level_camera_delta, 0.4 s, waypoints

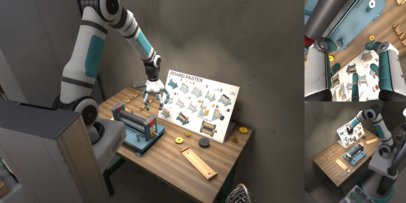R -41 674 986, 0 100 -1, 72 1 69, 95, tips 0 -61 147, 50 -16 146, 31 43 146, -31 43 147, -50 -16 147. Base. Camera 841, -5 56 83, 100 9 0

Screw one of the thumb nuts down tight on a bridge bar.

R461552562501435500467t500515500i483506500m489485500r511485500l517506500 B500500500
